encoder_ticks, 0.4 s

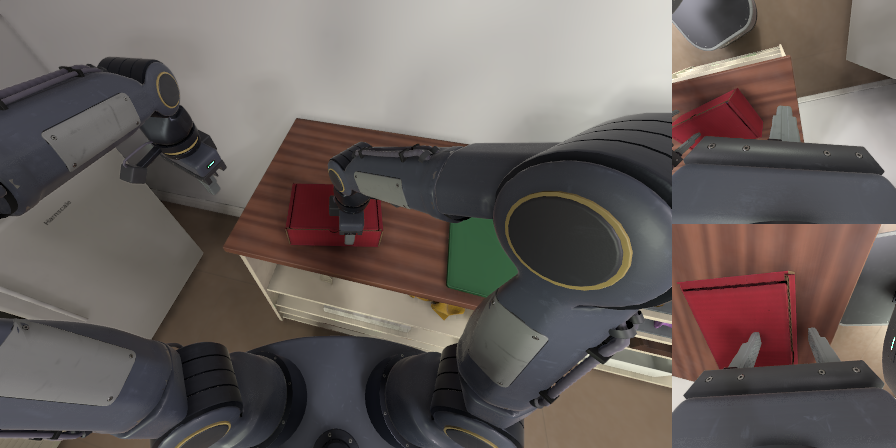R joints -61 30 -34 109 -9 47 -53, 405 -30 885, 18 0 -98, -98 2 -18, 68. L joints -57 7 -54 98 -16 71 -25, 418 255 1003, 14 0 -99, 51 86 7, 0. Torso joints 405. Base. Head 0 55. Camera 44 1 1407, 57 0 -82, 0 -100 0
1350,2392,1663,3287,1946,2580,1440,68,1397,2122,1429,3165,1870,2860,1763,0,405,0,0,2048,2049,2674

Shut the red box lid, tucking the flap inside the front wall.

1356,2399,1666,3288,1949,2574,1438,68,1398,2123,1429,3164,1871,2860,1762,0,404,0,0,2048,2049,2673
